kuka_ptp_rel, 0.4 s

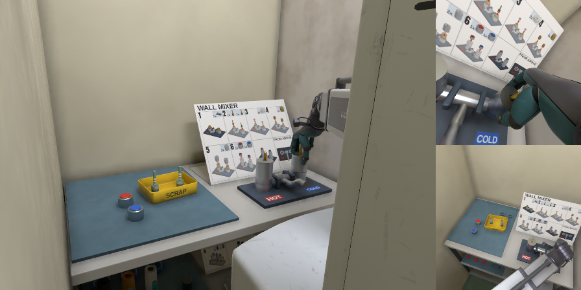R joints 32 84 100 15 -50 -25, 649 -314 100, 0 1 -100, 97 -23 -1, 48, tips 15 16 122, 24 79 123, 6 80 123, -8 30 75, -17 31 67. Torso joints 699. Base. Camera -147 353 433, 88 -39 -28, -40 -92 2

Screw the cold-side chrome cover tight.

PTP_REL {A1 -8.18, A2 0.05, A3 7.9, A4 -37.04, A5 -7.99, A6 65.06}
GRIP(33.5)
SET_ring({ring_x 0.2, ring_y -1.2, ring_z -4.4})
SET_little({little_x 0.4, little_y -1.0, little_z -5.5})
